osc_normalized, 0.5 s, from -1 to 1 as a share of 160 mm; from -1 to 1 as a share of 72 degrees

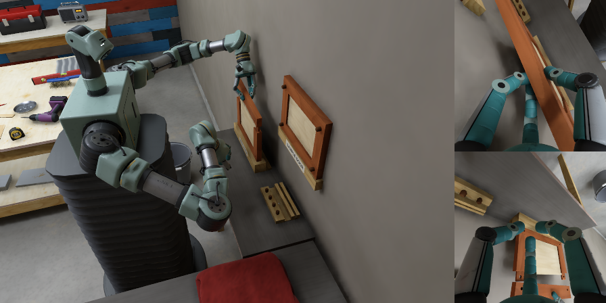R 416 -14 968, 31 35 -88, -38 90 23, 19, tips 0 -18 146, 15 9 146, -15 9 146. L 559 259 1085, 8 -58 -81, -99 -13 0, 11, tips 0 31 146, 5 -1 146, -5 -1 146. Base. Camera 366 -965 1841, 5 76 -65, 99 -11 -5

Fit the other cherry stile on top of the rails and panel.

[-0.002, 0.006, 0.003, 0.064, 0.065, -0.247, 0.72, 0.000, 0.000, 0.000, 0.000, 0.000, 0.000, 0.000, 0.000, 0.000, 0.000, 0.000, 0.000, 0.000, 0.000, 0.000, 0.61, 0.000, 0.000, 0.000, 0.000, 0.000, 0.000, 0.000, 0.000, 0.000, 0.000, 0.000, 0.000]
